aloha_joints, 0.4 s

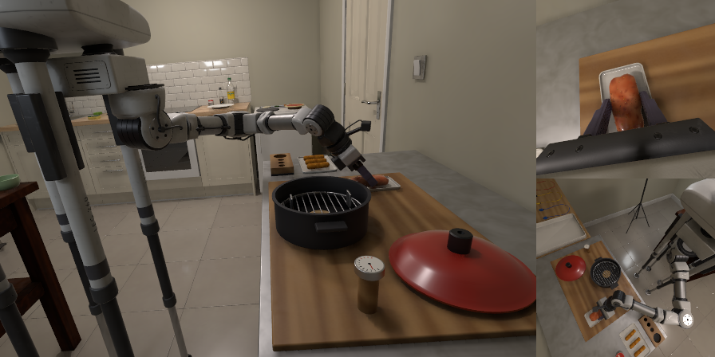R joints -59 81 87 114 129 74 -56, 830 15 38, 63 0 -78, -1 -100 -1, 50. Torso joints 628. Camera 546 -765 345, 0 94 -34, 100 -3 -7
[-1.028, 1.416, 1.515, 1.992, 2.251, 1.294, -0.986, 0.46, 0.628]

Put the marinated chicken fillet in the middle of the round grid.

[-1.044, 1.467, 1.435, 2.018, 2.115, 1.282, -0.855, 0.41, 0.628]
